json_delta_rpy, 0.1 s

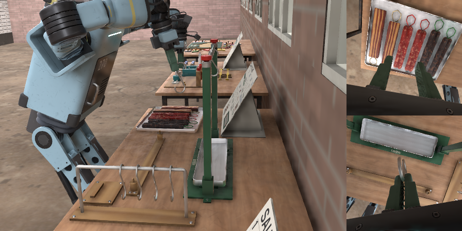R 432 -289 372, 24 10 -97, 46 -89 2, 4. L 368 354 274, 0 1 -100, 0 -100 -1, 40. Base. Camera 617 -1490 576, -15 95 -29, 99 15 -4

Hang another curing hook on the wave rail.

{"right": {"position": {"x": 6.4, "y": 21.0, "z": 6.2}, "rotation": {"roll": 0.2, "pitch": -1.0, "yaw": -3.0}, "grip": 0.00}}
